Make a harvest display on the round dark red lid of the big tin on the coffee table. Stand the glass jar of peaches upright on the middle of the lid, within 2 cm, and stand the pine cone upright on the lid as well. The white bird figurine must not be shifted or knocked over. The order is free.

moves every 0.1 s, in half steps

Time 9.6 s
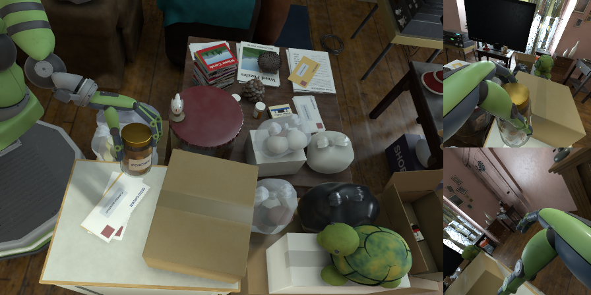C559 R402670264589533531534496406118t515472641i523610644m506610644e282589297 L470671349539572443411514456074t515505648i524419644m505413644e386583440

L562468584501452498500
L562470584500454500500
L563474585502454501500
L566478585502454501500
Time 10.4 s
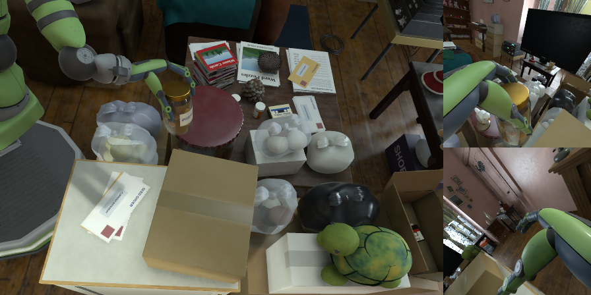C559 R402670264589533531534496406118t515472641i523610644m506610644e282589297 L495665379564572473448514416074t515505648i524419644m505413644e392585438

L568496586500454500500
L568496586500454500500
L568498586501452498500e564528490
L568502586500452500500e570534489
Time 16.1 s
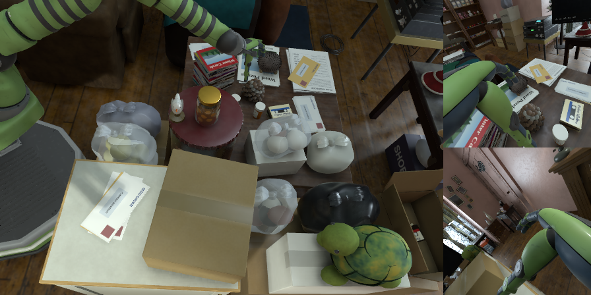C559 R402670264589533531534496406118t515472641i523610644m506610644e281589297 L561731477532595500452516414118t515528641i523390644m506390644e444638455

L528612569498514506500
L521618552499512504500
L511620534499508502500
L504606515
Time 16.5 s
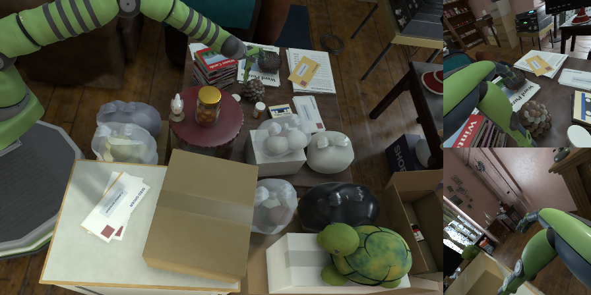C559 R402670264589533531534496406118t515472641i523610644m506610644e281589297 L565751487529596497445514418118t515528641i523390644m506390644e449657460

L501582506
L500550500
hold
L498504499
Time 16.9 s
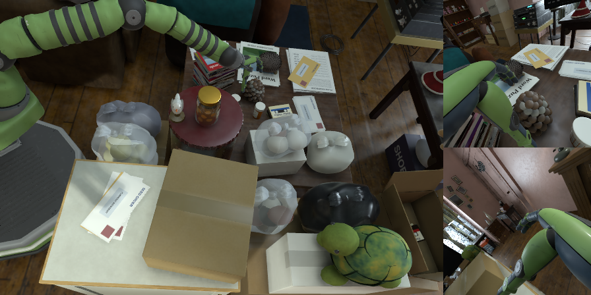C559 R402670264589533531534496406118t515472641i523610644m506610644e281589297 L566762488529596496444514418118t515528641i523390644m506390644e451666459

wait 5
L498496499
hold
hold
L504512498
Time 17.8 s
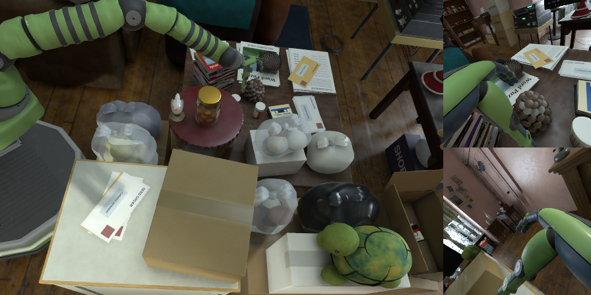C559 R402670264589533531534496406118t515472641i523610644m506610644e281589297 L566762488529596496444514418118t515528641i523390644m506390644e451666459

L510532499
L518558498
L523566498
L518550498500500500500e500588493
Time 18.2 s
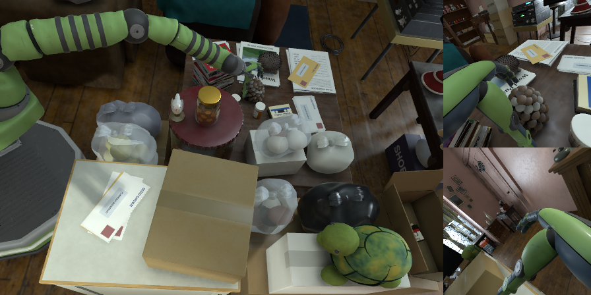C559 R402670264589533531534496406118t515472641i523610644m506610644e281589297 L569772488529596496444514418118t515528641i523390644m506390644e452677458

Le494558508
L501504503e491528518
Le490520522
L498498499e488520521
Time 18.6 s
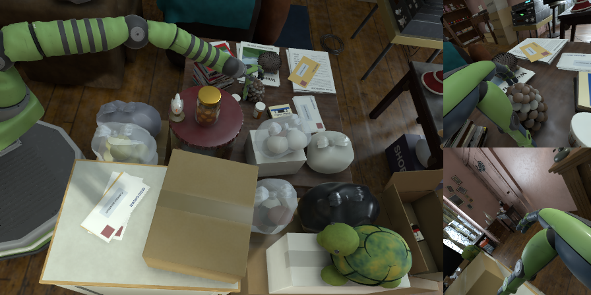C559 R402670264589533531534496406118t515472641i523610644m506610644e281589297 L570774487529596496444514418118t515528641i523390644m506390644e451684460

Le488522521
Le488520518
Le491524518
Le488528518
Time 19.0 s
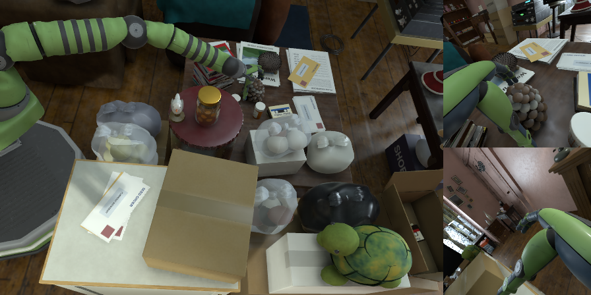C559 R402670264589533531534496406118t515472641i523610644m506610644e281589297 L570774487529596496444514418118t515528641i523390644m506390644e450688463

Le488532518
Le488528514
Le489530512
Le489530509
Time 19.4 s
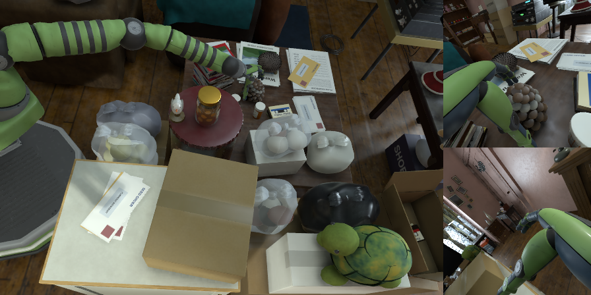C559 R402670264589533531534496406118t515472641i523610644m506610644e281589297 L570774487529596496444514418118t515528641i523390644m506390644e447693466

Le489532509
Le491532506
Le491534503
Le492534502
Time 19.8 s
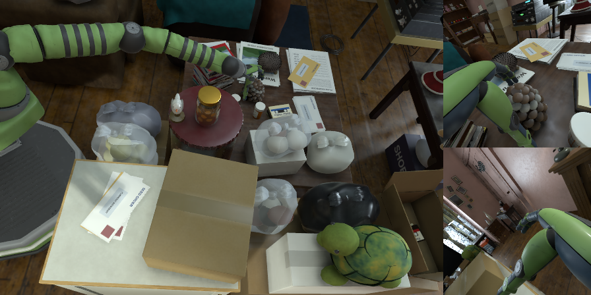C559 R402670264589533531534496406118t515472641i523610644m506610644e281589297 L570774487529596496444514418118t515528641i523390644m506390644e446698468

Le491534499
Le492534497
Lt500499500i500501500m500501500e493536493
L503514499t500498501
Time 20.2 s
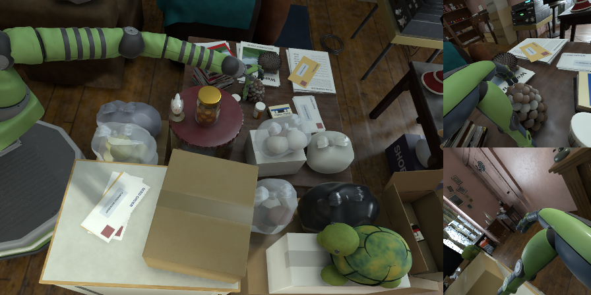C559 R402670264589533531534496406118t515472641i523610644m506610644e281589297 L570774488529596496444514418118t515527641i523391644m506390644e444704467

L513536499t500497501i500503500m500503500
L516548498m500503500
L514542497
L506530499e536502395
